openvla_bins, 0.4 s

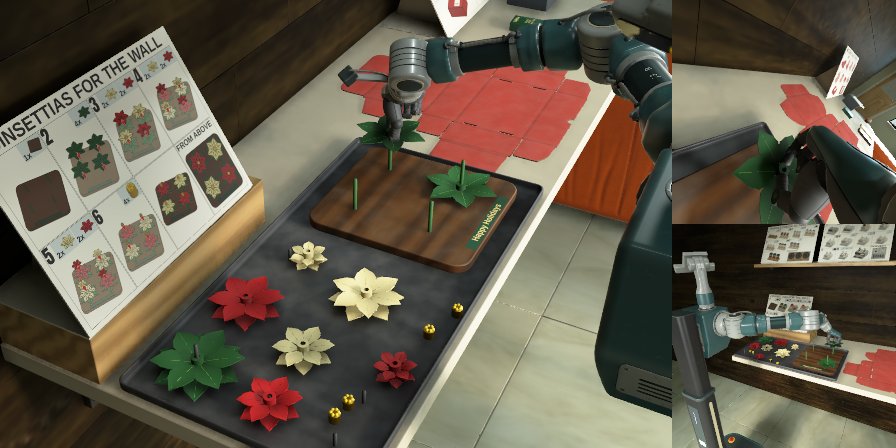R 104 -164 1659, 1 80 60, -3 -60 80, 5, tips 18 33 106, 18 60 108, 6 45 63, -10 43 56, -22 42 51. Base. Camera 955, -1 -80 -60

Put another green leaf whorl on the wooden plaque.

129 135 132 128 129 129 0 128 128 128 128 128 128 128 128 128 128 128 128 128 128 128 128 128 128
